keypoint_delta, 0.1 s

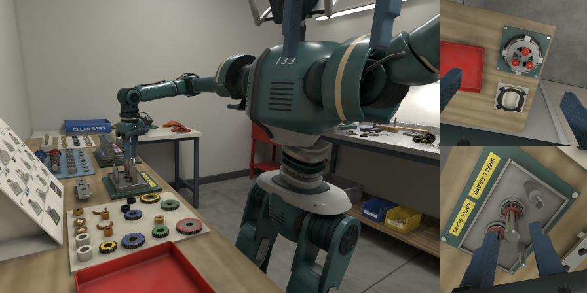R -321 253 925, -1 100 0, -22 0 -98, 35. L 126 -54 325, 0 100 0, 51 0 -86, 110. Base. Camera 379, 1 23 97, 100 -3 0

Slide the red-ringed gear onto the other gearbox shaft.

R518478480507500539496500460 L500500500 B500500500
